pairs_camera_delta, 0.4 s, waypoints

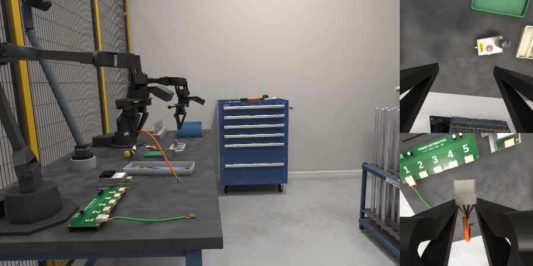R -188 2 847, -3 98 19, 26 -18 95, 19. L -91 -33 1358, -2 99 14, -2 -14 99, 66. Camera 1161, -4 -99 -17

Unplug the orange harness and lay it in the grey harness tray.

R: position x=+2 y=-34 z=+137 rotation rx=+0.6 ry=+6.6 rz=+0.1 grip=-5 | L: rotation rx=+0.1 ry=+0.0 rz=+0.0
